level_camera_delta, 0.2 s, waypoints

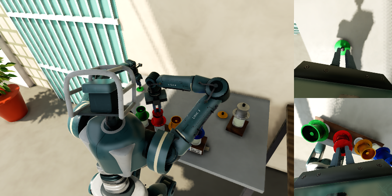R -36 743 710, 1 100 0, 99 -1 12, 14. L -179 905 1162, 13 99 10, 65 -1 -76, 15. Base. Camera 964, -9 67 74, 99 13 0

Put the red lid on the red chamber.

R498500500500500500495 L500500502501500500500 B500500500
